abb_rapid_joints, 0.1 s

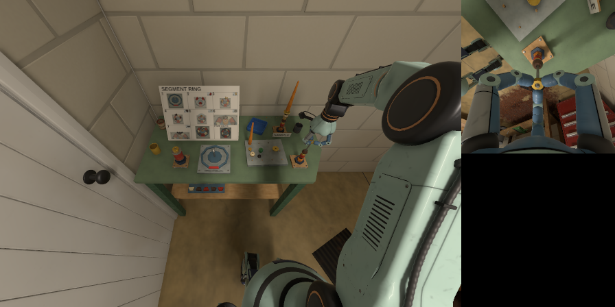R joints 6 32 86 1 55 48, 547 -62 168, 0 0 -100, 58 -82 0, 15, tips 0 -16 132, 13 7 132, -14 7 132. Torso joints 292. Base. Camera 42 223 713, 57 10 -82, 18 -98 0
MoveAbsJ [6.5,32.3,85.9,1.2,54.9,47.6], vmax, fine, tool0;
g_MoveTo 15.4;
Set_thumb [0.0,-16.5,132.3];
Set_index [13.0,7.2,132.0];
Set_middle [-13.8,7.4,131.7];
Set_torso [292.3];
Set_base [0.0,0.0,0.0];

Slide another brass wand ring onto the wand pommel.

MoveAbsJ [6.4,34.3,87.1,1.3,51.7,47.5], vmax, fine, tool0;
g_MoveTo 0.4;
Set_thumb [0.0,-14.3,131.0];
Set_index [8.8,5.3,129.8];
Set_middle [-10.4,6.0,129.8];
